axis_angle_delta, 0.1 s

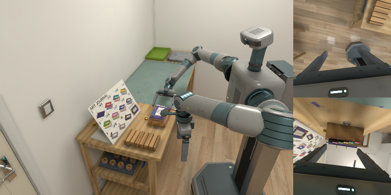R 520 -302 90, 34 89 -31, -94 35 -1, 128. L 473 311 289, 0 0 -100, 0 -100 0, 128. Base. Camera 612 986 1013, 1 -84 -55, -100 1 -4

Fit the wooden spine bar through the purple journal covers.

right position: 0.0 -0.1 0.3; rotation: -0.91 0.41 0.06 0.2
left position: 0.0 0.0 0.0; rotation: -0.70 -0.70 -0.12 0.1
base: 0.0 0.0 0.0
